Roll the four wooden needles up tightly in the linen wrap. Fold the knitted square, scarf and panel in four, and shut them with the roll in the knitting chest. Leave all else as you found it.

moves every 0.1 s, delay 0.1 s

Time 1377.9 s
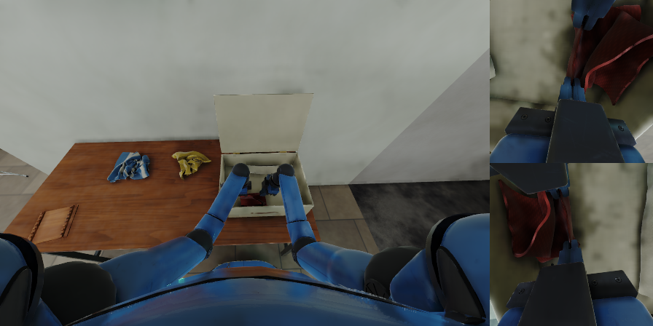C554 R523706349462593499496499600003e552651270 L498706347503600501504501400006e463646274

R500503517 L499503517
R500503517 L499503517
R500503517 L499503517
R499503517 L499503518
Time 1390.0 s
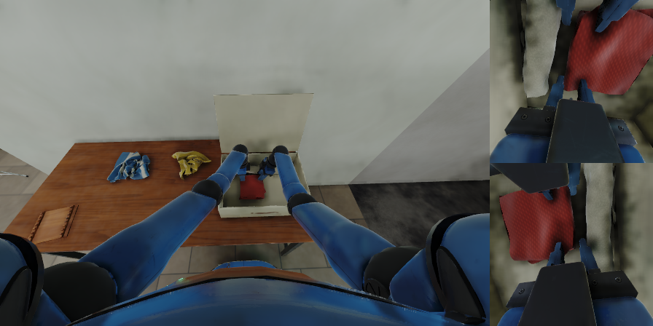C554 R522707377463593499496499600032e550635300 L497708376503600500504500400030e470622304

R500482495 L500481495500500500503
R500482489501500500500 L500482488502500500500
R500484483503500500500 L501484482503500500500
R500489480503500501500 L501490480503500500500
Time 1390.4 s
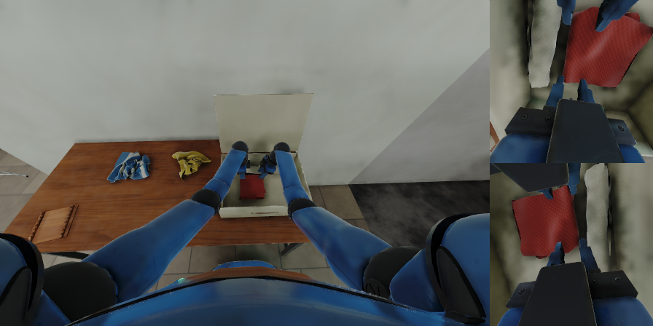C554 R523700374463593500496498600032e551640292 L497700372503600502504502400030e467632295

R500494482503500501500 L501495482503500500500
R500499489 L500499489
hold
R500501501
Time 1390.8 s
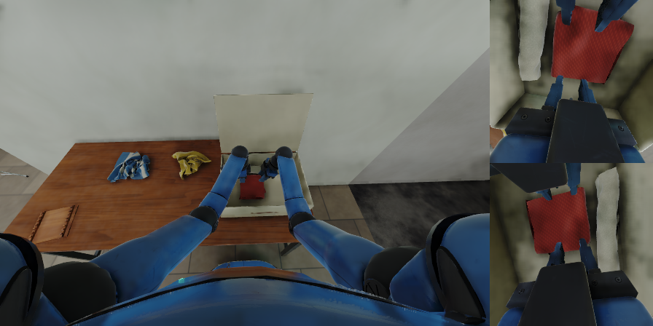C554 R523698368462593504496494600032e551644287 L497698367503600506504506400033e466637289

hold
hold
hold
hold
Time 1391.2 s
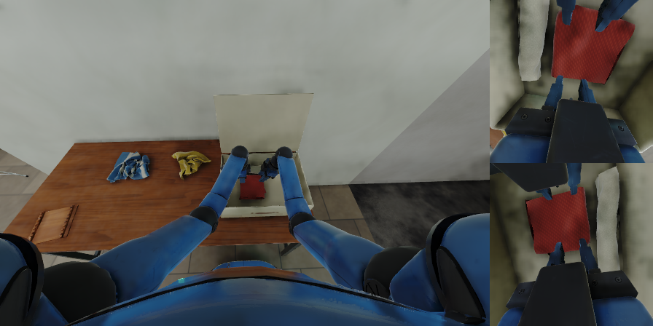C554 R523698368462592504496494600032e551644286 L497698367503600506504505400033e466637289

hold
R500505502497500500480 L501506502497500500479
R501510503495500500468 L501512503495500500467
R501513504496500500500 L500515504496500500500
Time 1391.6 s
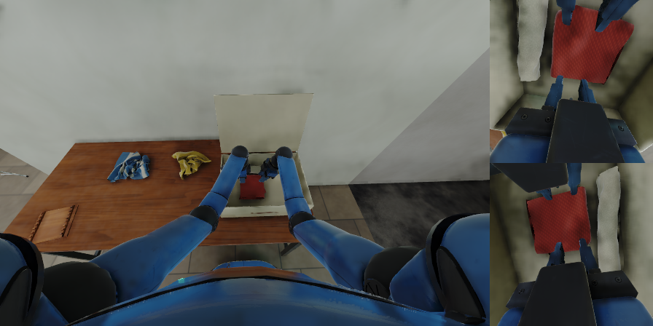C554 R523699369462593501496497600032e551642290 L497700368503600503504503400033e467634293

R500516504 L500517504
R500516503 L500516503
R500515501 L500515501
R500512501 L500512501
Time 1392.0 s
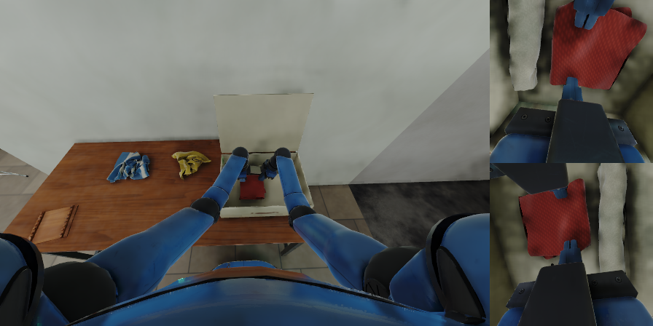C554 R523706370462593498496500600000e551640292 L497707369503600500504500400000e468631295

R500511501 L500511501
R500509501 L500509501
R500506501 L500506501
R500503501 L500503501
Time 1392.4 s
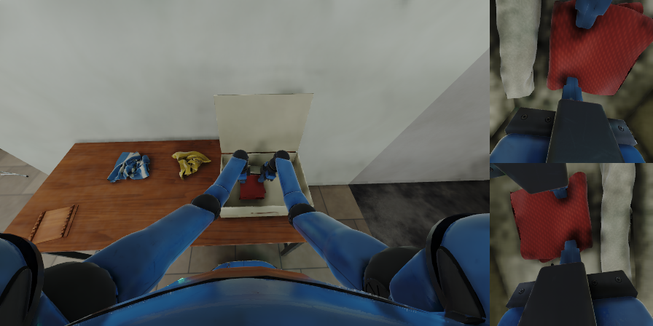C554 R523711371462593499496500600000e551640294 L497712369503600500504500400000e468630297

R500502500 L500502500
hold
R500501500
hold
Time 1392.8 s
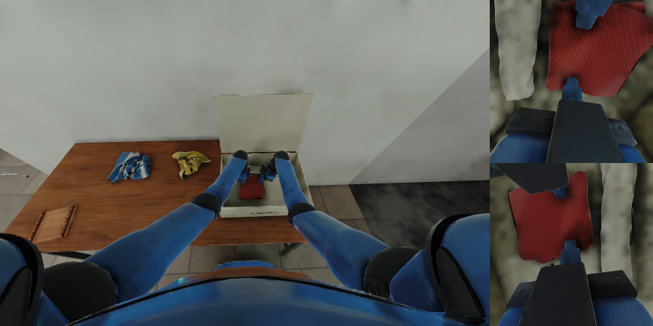C554 R523711371462593499496500600000e551639294 L497712370504600500504500400000e469629298

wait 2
R500500501 L500501501
R500500503501500499500 L500501503501500500500
R500500506502500500500 L500501505502500500500
R500500508503500500500 L499501507503500500500
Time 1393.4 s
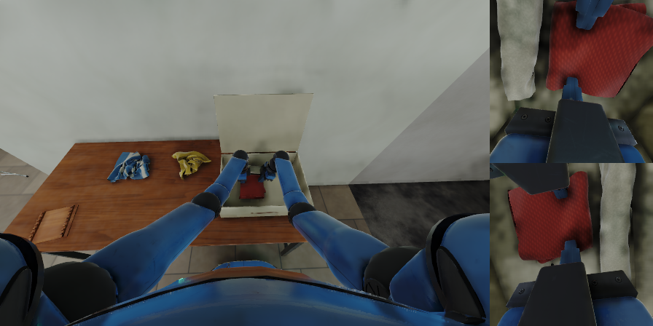C554 R523711372462593500496498600000e551639295 L497712371504600502504502400000e469629299

R500500509503500500500 L499500509503500501500
R499500509503500500500 L499500509503500501500
R500500509504500500500 L500500509504500500500
R500500508504500500500 L499501509504500500500
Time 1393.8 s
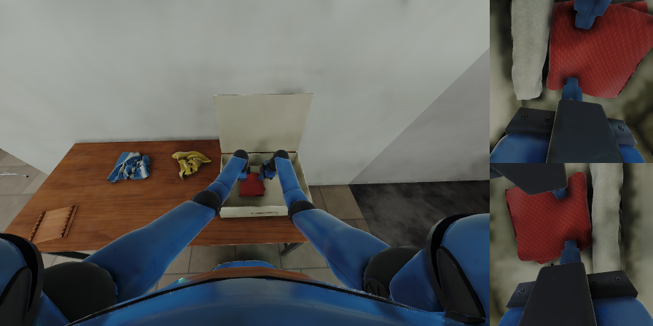C554 R523711376462593505496493600000e551638296 L497712374503600507504507400000e469628299

R500500509503500500500 L499501509504500500500
R499500509503500500500 L500500509503500500500
R499500509503500500500 L500500509503500500500
R500500508503500500500 L500500508503500501500
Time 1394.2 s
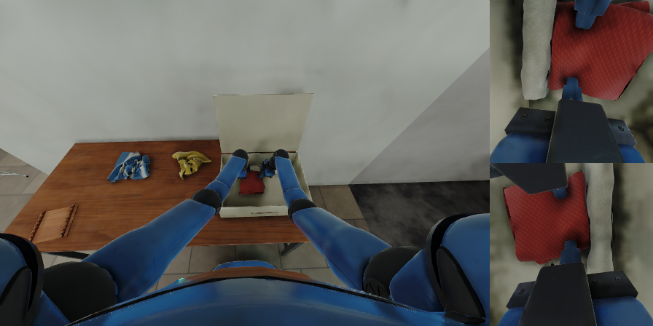C554 R522711380462592509496489599000e550637297 L497712378503599512504511401000e469626301

R500500506503500500500 L500501506
R500500504 L500500504502500500500
hold
L499501500
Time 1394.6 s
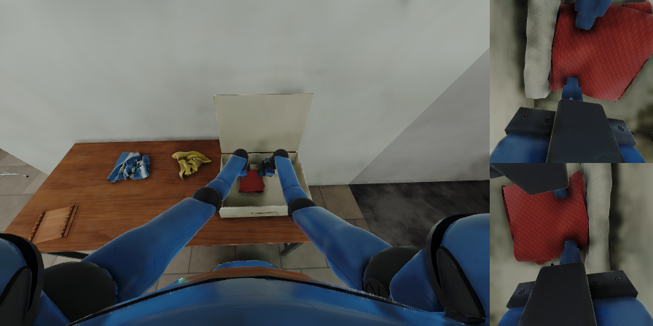C554 R522711381462592511496486599000e550637298 L497712380503599514504514401000e469626301

hold
hold
hold
hold
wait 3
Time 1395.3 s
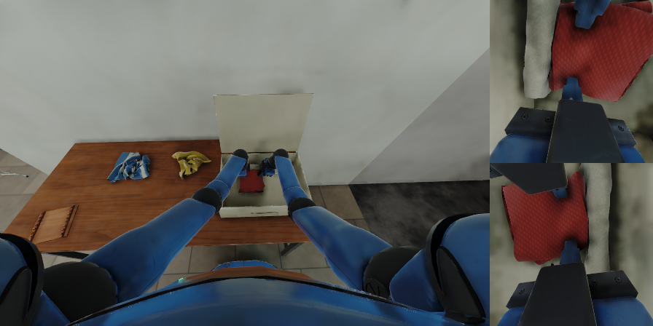C554 R522711381462592511496486599000e550637298 L497712380503599514504514401000e469626301

hold
hold
hold
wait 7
R500494500501500500500 L500494500
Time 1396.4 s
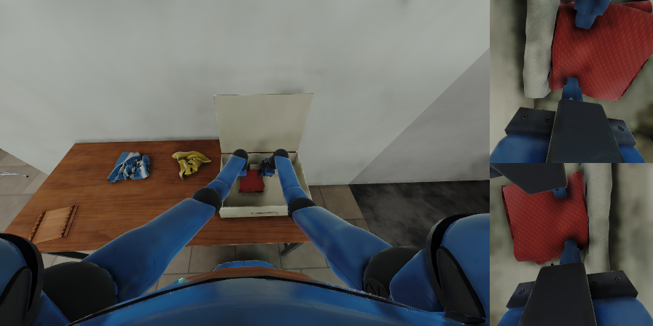C554 R522711381462592511496486599000e550637298 L497712380503599514504514401000e469626301

R500488499501500500510 L500487500501500500510
R500480498502500500507 L500480498502500500507
R500474496503500499512 L499473495503500500512
R501470492504501498500 L499468492504500500500
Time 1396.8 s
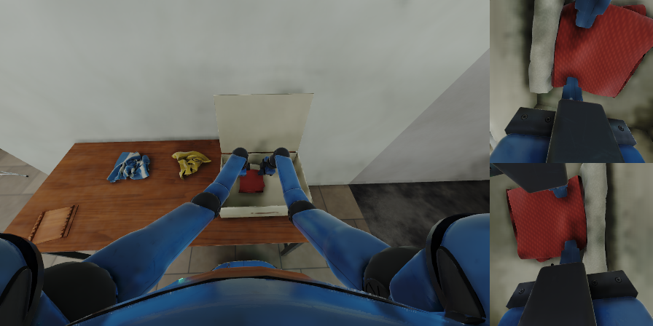C554 R523705380462592513496484599000e551640292 L497705379503599516504516401009e467632295

R502468490505501497520 L498466489504500501510
R503468488505501496500 L497466488505499501500
R504468488505501495513 L495467487505499500516
R505469486505501494500 L492469485505500501500
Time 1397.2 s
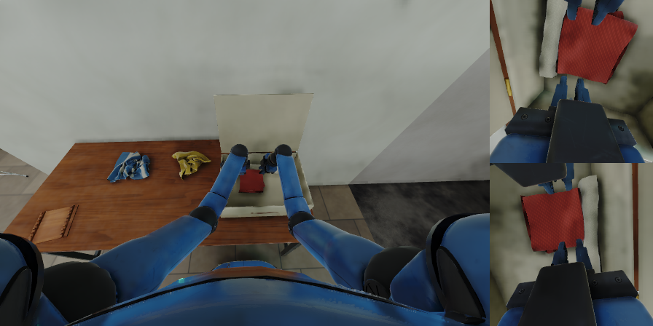C554 R524692377467592520496477597020e550644286 L496692376502597523504523403020e465638288

R505471484505502494507 L489471483505500502508
R505472482505503493500 L488472482505500502500
R506473481506503492506 L487472481505499501506
R506475482505502493500 L488475482505499501500
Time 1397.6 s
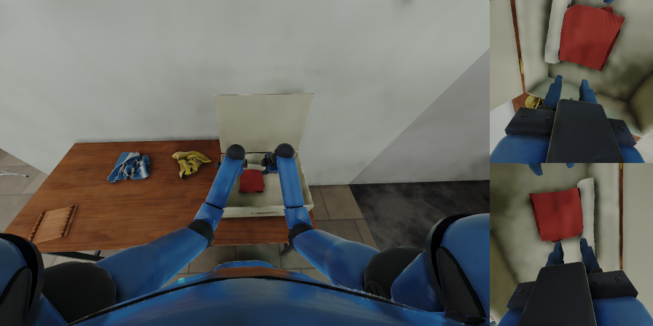C554 R526678369478593530497469595041e550649275 L491678367501595531504531405042e462645276

R506478484504502494504 L489478484504500502503
R505482489503501495500 L492483488503500502500
R503488492502501496500 L494488492502500501500
R501494496 L497494496501500500500
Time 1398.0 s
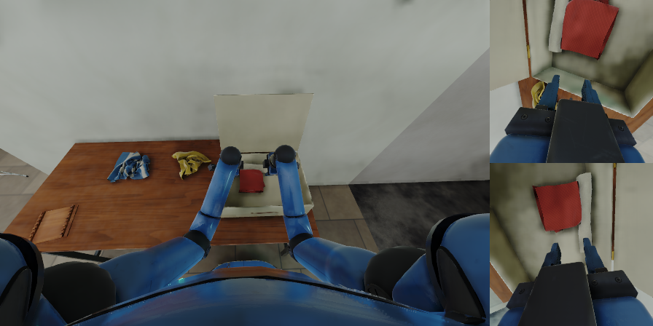C554 R529669363487592536496463593045e549650271 L487669361499593537504537407045e460647272

hold
hold
hold
R500500500501500500500
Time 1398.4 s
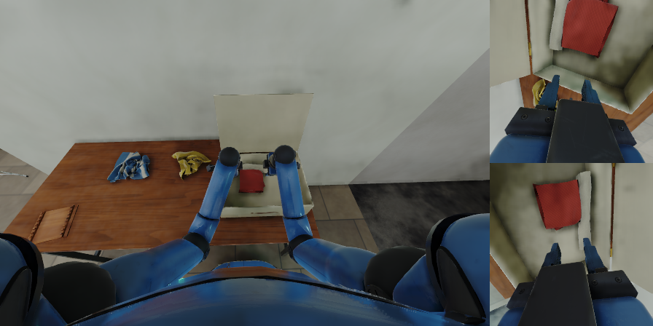C554 R529668362488592536496463593045e549650271 L486668360499593538504538407045e460648271

hold
hold
hold
hold
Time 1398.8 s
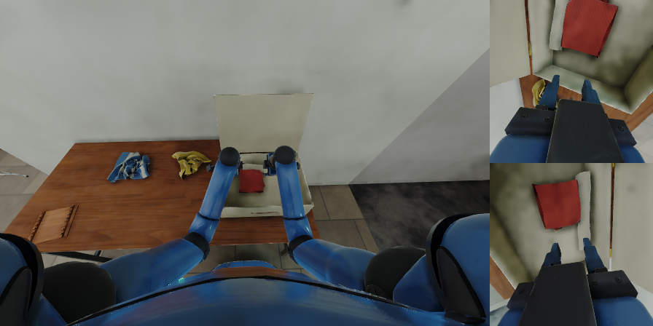C554 R529668362488592537496462592045e549650270 L486668360499593537504537407045e460648271

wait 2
B501504500
B501510500
B501517500
R497499500 B501523500
